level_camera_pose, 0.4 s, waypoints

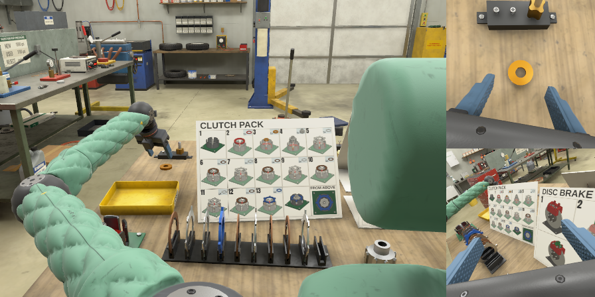R 553 237 744, -73 22 65, 68 14 72, 110. L -244 488 1263, 17 87 47, 94 0 -35, 72. Base. Camera 1359, 0 35 94, 100 1 0
R638559436427522565568514572110 L439622566517587547594500465072 B500500500

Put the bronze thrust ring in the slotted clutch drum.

R638559436427522565568513572110 L442635574519586547594499465072
